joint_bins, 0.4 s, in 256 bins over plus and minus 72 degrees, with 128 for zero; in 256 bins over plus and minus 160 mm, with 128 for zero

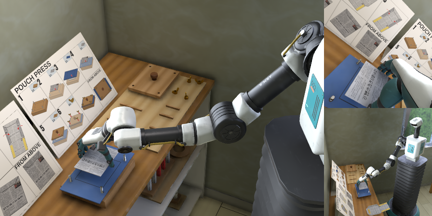R joints 38 -3 51 -24 -56 37, 646 -255 885, 2 -1 -100, 88 -47 3, 96, tips 15 -13 122, 21 100 125, 4 101 126, -12 99 121, -28 96 107. Torso joints 442. Base. Camera 485 859 2001, -4 -77 -63, -100 7 -1

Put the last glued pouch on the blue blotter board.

131 129 111 124 142 135 222 128 128 128 128 128 128 128 128 128 128 128 128 128 128 128 128 128 128 128
